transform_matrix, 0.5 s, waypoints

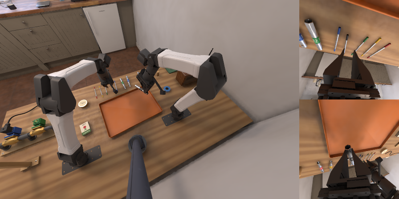R 257 -167 109, 15 38 -91, -40 87 30, 16. L 457 45 47, 42 6 -91, -11 99 1, 26. Camera -98 -28 630, 48 -22 -85, -42 -91 0
right matrix: -0.904 -0.401 0.150 0.257 -0.321 0.867 0.382 -0.167 -0.283 0.296 -0.912 0.109; gripper: 0.016
left matrix: -0.902 -0.114 0.415 0.457 -0.098 0.993 0.060 0.045 -0.419 0.014 -0.908 0.047; gripper: 0.026

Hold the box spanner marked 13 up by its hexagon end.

right matrix: -0.873 -0.473 0.117 0.233 -0.399 0.831 0.387 -0.170 -0.281 0.291 -0.915 0.113; gripper: 0.006
left matrix: -0.902 -0.114 0.416 0.457 -0.098 0.993 0.059 0.045 -0.420 0.013 -0.908 0.047
